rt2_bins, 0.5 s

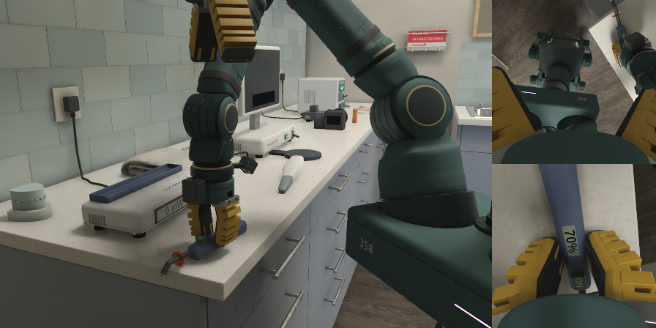R 431 -196 26, 0 0 -100, -57 82 0, 22. L 463 -40 305, 0 0 -100, 0 -100 0, 87. Camera 603 415 308, -34 -91 -25, -94 35 -1

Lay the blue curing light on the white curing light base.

0 141 83 187 128 128 137 216 128 128 128 128 128 128 1
